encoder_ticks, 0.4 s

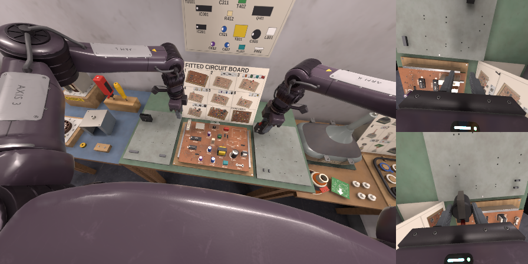R joints 98 43 -113 87 -73 6 44, 528 -257 99, 0 0 -100, -100 0 0, 45. L joints 102 30 -116 86 -70 11 57, 536 166 111, 0 0 -100, 100 2 0, 36. Torso joints 751. Base. Camera 125 9 635, 51 8 -86, 15 -99 0
3164,2542,767,3042,1215,2121,2544,45,3207,2390,723,3030,1254,2178,2695,36,751,0,0,2048

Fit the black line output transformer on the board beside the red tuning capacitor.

3193,2476,740,3078,1235,2140,2641,35,3226,2513,653,3022,1288,2182,2563,36,752,0,0,2048
